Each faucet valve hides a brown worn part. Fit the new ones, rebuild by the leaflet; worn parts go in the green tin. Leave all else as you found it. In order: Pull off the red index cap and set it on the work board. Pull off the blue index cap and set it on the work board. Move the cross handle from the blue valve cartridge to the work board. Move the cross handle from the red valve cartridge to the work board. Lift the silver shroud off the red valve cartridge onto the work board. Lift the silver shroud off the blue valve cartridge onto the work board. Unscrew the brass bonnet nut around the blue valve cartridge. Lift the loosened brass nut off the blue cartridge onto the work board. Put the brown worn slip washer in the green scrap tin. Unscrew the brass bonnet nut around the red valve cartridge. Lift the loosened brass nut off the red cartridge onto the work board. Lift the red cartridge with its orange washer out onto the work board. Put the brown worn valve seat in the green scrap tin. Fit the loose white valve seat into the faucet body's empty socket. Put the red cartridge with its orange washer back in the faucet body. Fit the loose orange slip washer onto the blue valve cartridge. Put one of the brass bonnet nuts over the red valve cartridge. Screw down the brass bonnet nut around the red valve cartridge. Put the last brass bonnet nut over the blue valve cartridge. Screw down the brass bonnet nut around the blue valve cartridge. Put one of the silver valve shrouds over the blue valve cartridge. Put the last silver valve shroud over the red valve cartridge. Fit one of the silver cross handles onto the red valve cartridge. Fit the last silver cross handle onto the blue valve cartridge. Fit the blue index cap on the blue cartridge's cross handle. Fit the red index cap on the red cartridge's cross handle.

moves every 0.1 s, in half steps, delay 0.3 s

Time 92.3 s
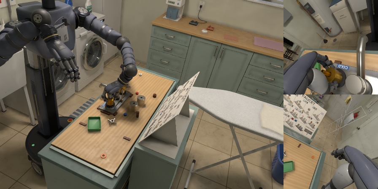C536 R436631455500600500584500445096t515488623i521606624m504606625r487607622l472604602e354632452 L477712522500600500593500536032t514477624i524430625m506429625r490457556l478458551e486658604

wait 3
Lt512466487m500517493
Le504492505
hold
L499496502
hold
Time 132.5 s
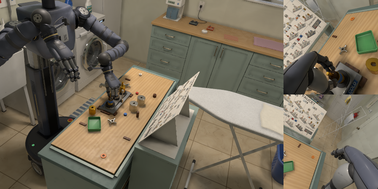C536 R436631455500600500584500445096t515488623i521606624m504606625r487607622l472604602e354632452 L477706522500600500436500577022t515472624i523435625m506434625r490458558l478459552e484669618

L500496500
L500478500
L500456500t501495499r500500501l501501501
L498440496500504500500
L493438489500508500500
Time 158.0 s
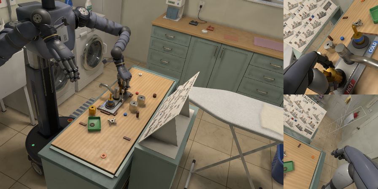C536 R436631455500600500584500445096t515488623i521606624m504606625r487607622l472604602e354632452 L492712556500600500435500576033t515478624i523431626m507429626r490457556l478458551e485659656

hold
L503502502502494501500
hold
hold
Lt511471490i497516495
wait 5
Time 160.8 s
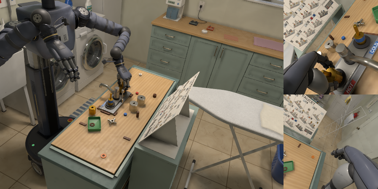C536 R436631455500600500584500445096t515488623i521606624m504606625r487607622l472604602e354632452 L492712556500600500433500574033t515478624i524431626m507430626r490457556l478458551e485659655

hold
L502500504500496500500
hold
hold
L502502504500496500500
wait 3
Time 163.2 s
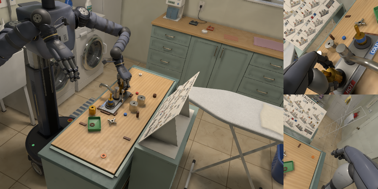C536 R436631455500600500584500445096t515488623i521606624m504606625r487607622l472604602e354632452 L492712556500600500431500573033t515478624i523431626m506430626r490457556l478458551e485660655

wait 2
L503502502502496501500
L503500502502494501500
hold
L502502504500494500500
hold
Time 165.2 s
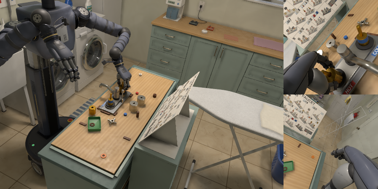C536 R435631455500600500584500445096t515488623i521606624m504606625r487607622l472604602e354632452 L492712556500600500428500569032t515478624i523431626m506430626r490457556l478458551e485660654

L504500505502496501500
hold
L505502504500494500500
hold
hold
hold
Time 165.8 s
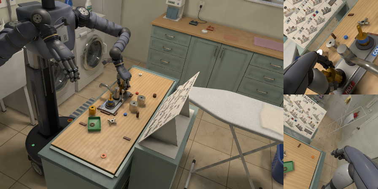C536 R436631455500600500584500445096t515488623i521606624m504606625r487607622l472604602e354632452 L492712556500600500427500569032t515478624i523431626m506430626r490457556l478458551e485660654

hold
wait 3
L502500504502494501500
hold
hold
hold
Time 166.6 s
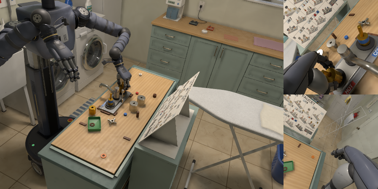C536 R435631455500600500584500445096t515488623i521606624m504606625r487607622l472604602e354632452 L492712556500600500426500568032t515478624i523431626m506430626r490457556l478458551e485661654

hold
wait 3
L504502505501496498500
hold
L502500504500496500500
hold
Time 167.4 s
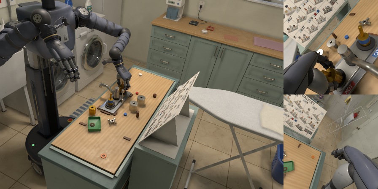C536 R436631455500600500584500445096t515488623i521606624m504606625r487607622l472604602e354632452 L492712556500600500426500567032t515478624i523431626m506430626r490457556l478458551e485661654

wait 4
L504502505500496500500
hold
hold
L502500504502496501500
hold
hold
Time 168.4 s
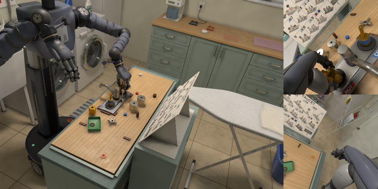C536 R435631455500600500584500445096t515488623i521606624m504606625r487607622l472604602e354632452 L492712556500600499425500566032t515478624i523431626m506430626r490457556l478458551e485661654

L502500504501496498500
hold
hold
L504502505500496500500
hold
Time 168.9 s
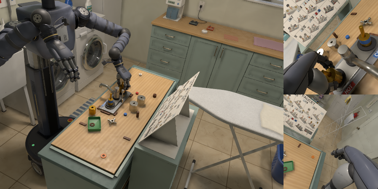C536 R436631455500600500584500445096t515488623i521606624m504606625r487607622l472604602e354632452 L492712556500600500424500565032t515478624i523431626m506430626r490457556l478458551e485661653

L504500505502494501500
hold
L502502504500494500500
L502500504500492500500
hold
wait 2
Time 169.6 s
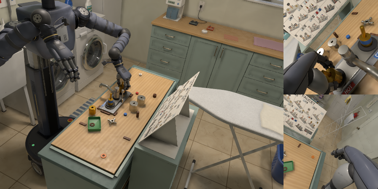C536 R436631455500600500584500445096t515488623i521606624m504606625r487607622l472604602e354632452 L492712556500600500423500564032t514478624i523431626m506430626r490457556l478458551e485662653

L504502505500494500500
hold
Lt510469490
hold
hold
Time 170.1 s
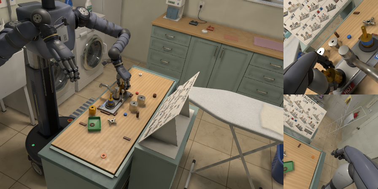C536 R436631455500600500584500445096t515488623i521606624m504606625r487607622l472604602e354632452 L492712556500600500421500562032t514478624i523431626m506430626r490457556l478458551e485662652

hold
hold
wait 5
L502500504503494500500
hold
L502502504500496500500
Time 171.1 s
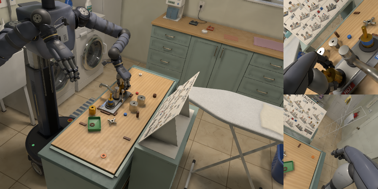C536 R436631455500600500584500445096t515488623i521606624m504606625r487607622l472604602e354632452 L492712556500600500421500562032t515478624i523431626m506430626r490457556l478458551e485662652

hold
hold
hold
hold
hold
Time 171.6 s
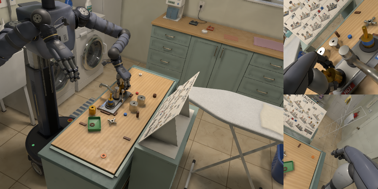C536 R436631455500600500584500445096t515488623i521606624m504606625r487607622l472604602e354632452 L492712556500600500421500561032t515478624i523431626m506430626r490457556l478458551e485662652

L502500504502494501500
hold
hold
L502500504500496500500
hold
hold
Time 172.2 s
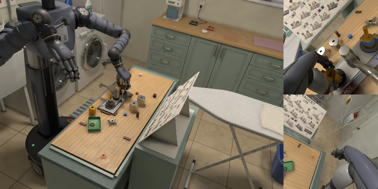C536 R436631455500600500584500445096t515488623i521606624m504606625r487607622l472604602e354632452 L492712556500600500420500560033t515478624i523431626m506430626r490457556l478458551e485662652

hold
L502502504500496500500
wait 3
L502500504503496500500
hold
L502502504500496500500
hold
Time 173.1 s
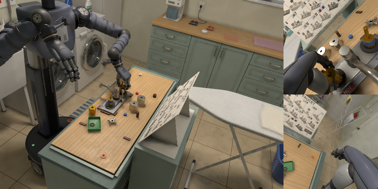C536 R436631455500600500584500445096t515488623i521606624m504606625r487607622l472604602e354632452 L492712556500600500419500559032t515478624i523431626m506430626r490457556l478458551e485662651

L502500504500496500500
hold
hold
hold
hold
L502502504500496500500
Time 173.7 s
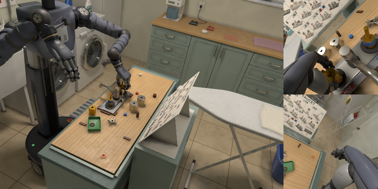C536 R436631455500600500584500445096t515488623i521606624m504606625r487607622l472604602e354632452 L492712556500600500419500558032t515478624i523431626m506430626r490457556l478458551e485663651

hold
hold
L502500504502496501500
hold
L502502504500496500500
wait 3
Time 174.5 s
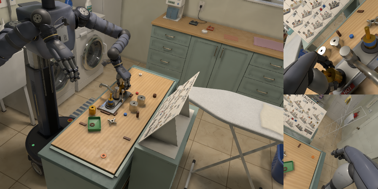C536 R436631455500600500584500445096t515488623i521606624m504606625r487607622l472604602e354632452 L492712556500600500418500557033t515478624i523431626m506430626r490457556l478458551e485663651

L502502504502460501500t509472491i497516495m500514495
L502500504502428501500t506480495i498511497m500510497
L500500503501442498500t501493499i499504499m500503499
L499502502501480498500t496501500i500499500m500499500
L499502502500532500500t497502500i500498500m500497500e504478528
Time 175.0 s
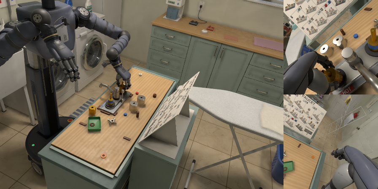C536 R436631455500600500584500445096t515488623i521606624m504606625r487607622l472604602e354632452 L492712556499600500406500535033t519478624i523431626m506430625r490457556l478458551e485667645

L500502503502576501500t498503500i500497500m500496500
L500500503500596500500t499504500i500497500m500496500
L500498500499600502500t499505500i500494500m500495500r500502503l501502502
L498496499499596502500t500502500m500497500l501503503
L498496499497590500500r500502507l500501504e507448531
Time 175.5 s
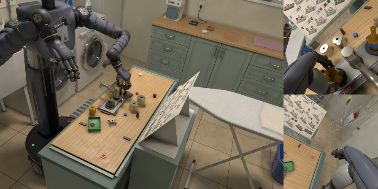C536 R436631455500600500584500445096t515488623i521606624m504606625r487607622l472604602e354632452 L492713557500600501423499564041t515482625i524427626m506426626r490457556l478458551e485661653

L500498497497584500500t500499500i500500499m501500500r500500504l500501503
L501496498497578500500i500501500r500500503
L501496498496576502500i500501500r500500502l500500502
L501498498499576502500r500500502l500500502
L501498498499578502500r500500502
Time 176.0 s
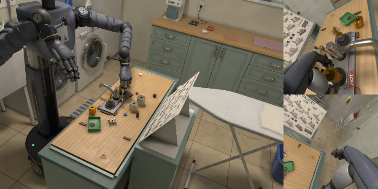C536 R436631455500600500584500445096t515488623i521606624m504606625r487607622l472604602e354632452 L492713557500600502486498599046t515484625i523423625m506423626r490459562l478461555e486652659

L501498498499584502500r500500502l501500502
L498500499499592502500
L498500499500600500500r500501501l501500502e516508421
L500500497500602500500l500500501
L501498498500586500500t500495500i500505500m500506500
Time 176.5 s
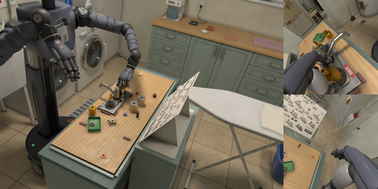C536 R436631455500600500584500445096t515488623i521606624m504606625r487607622l472604602e354632452 L492712557500600501555499583046t515484625i523423626m507423626r490459565l479461558e489651652

L500498500500554500500
L500500500500526500500t500495500i500505500m500506500
Lt500495500i500506500m500505500
Lt500495499i500503499m500503499
L502500501501500498500t501482496i499508498m499508497r500499498l500500498
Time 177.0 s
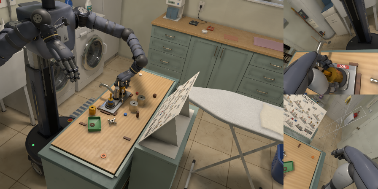C536 R436631455500600500584500445096t515488623i521606624m504606625r487607622l472604602e354632452 L492712556500600500596500528038t515480625i523427626m507428626r490460566l479461559e492653633

Lt503470490i498514496m499514494r500500497l501500497
L502500501500482500500t503467489i498516496m499516494r500500497
L499500502500446500500t503467488i498518495m500517493r500500497l501499497e498494552
L499500502500416500500r500500497
L500500500500406500500t505469489m500517494r500500497l500500498
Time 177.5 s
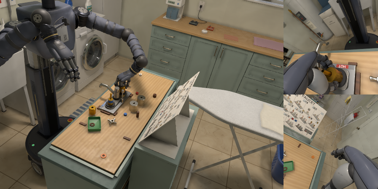C536 R436631455500600500584500445096t515488623i521606624m504606625r487607622l472604602e354632452 L492712557500600500595500530032t515477624i524429625m506430625r490460563l479461557e492653633

L500498500498422499500t505472491i498515496m499516495r500500497l500500498
L500498500498458499500t505474492i498514496m499514495l500500498
Lt505476493i498513497r500499497l500499498
Lt505478494i497512497m500512496l500499498
Lt504479494
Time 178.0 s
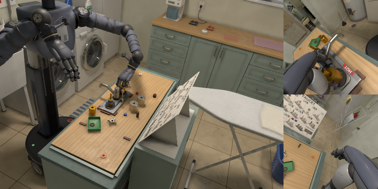C536 R436631455500600500584500445096t515488623i521606624m504606625r487607622l472604602e354632452 L492712557500600500559500581032t514477624i525430625m506430625r490460559l479460554e490652648

L499500502500484500500t503480495i498511498m500510497r499499499l500499499
L500500500500450500500
L500500503500424500500t502479494r499498499e491480544
L499500502500418500500
L499502502500420500500e485512529
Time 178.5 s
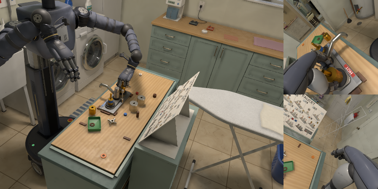C536 R436631455500600500584500445096t515488623i521606624m504606625r487607622l472604602e354632452 L492712556500600500544500590033t516478624i524429626m506430625r490458556l478459551e489651653

L497502500500420500500e476550522
L497502500500416500500e470576510
L500502500501410498500e475576490
L500502500503402500500
L500502500503396500500i498512497m501511496
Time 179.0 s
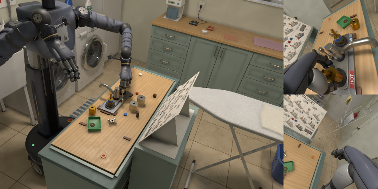C536 R436631455500600500584500445096t515488623i521606624m504606625r487607622l472604602e354632452 L492712557500600500471500596033t514477624i524429626m506430625r490457556l478458551e484658660

L500502500501394498500
L500500500501400498500t503484497i498509498m500508498e499544416
L500500500503432500500t501494499i499503499m499503499
L500500500503476500500t500501500i500499500m499499500
L499502502503532500500t500501500i500497500m500497500
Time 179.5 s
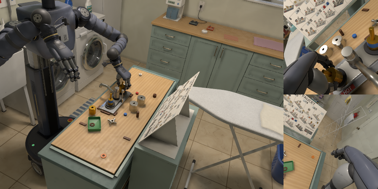C536 R436631455500600500584500445096t515488623i521606624m504606625r487607622l472604602e354632452 L492712557500600499407500536033t515478624i524430626m507430625r490457556l478458551e481673646

L499502502502576501500t501502500i500496500m500496500
L500500503502596501500t500503500i500495500m500496500e508444577
L500500503500600500500t500504500i500496500m500495500r500502504l501502502
L502500501499596502500t500502500m500497500r500501504l501503503
L500500500499592502500m501499500r500502507l500502505e510448530
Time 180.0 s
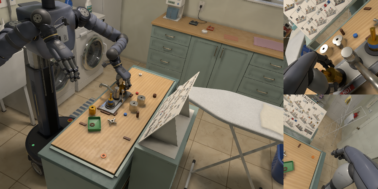C536 R436631455500600500584500445096t515488623i521606624m504606625r487607622l472604602e354632452 L492712556500600501418500557040t515481624i524426625m506427625r490457556l478458551e482670649

L501498498499586502500
L503498500497582500500r500500504l501500503
L502500501499582502500r500500502l501500502
L502500501500584500500r500500502
L501498498499588502500l500500502
